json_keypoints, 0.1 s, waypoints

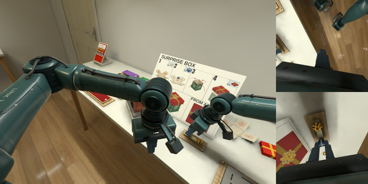R 534 -68 42, 13 30 -95, -91 41 0, 17. L 344 65 132, 0 0 -100, -50 86 0, 0. Base. Camera 113 29 506, 78 27 -57, 33 -95 0
{"right": {"points": [518.0, -104.2, 155.9, 550.7, -76.2, 42.3, 516.5, -60.7, 42.5]}, "left": {"points": [344.6, 64.8, 251.6, 339.2, 74.0, 131.7, 349.3, 56.7, 131.6]}, "base": [0.0, 0.0, 0.000]}

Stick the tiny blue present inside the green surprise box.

{"right": {"points": [508.3, -170.7, 205.8, 540.1, -142.0, 92.4, 509.4, -127.9, 92.4]}, "left": {"points": [345.0, 66.3, 251.6, 339.0, 73.8, 131.5, 349.1, 56.6, 131.6]}, "base": [0.1, 0.2, 0.000]}
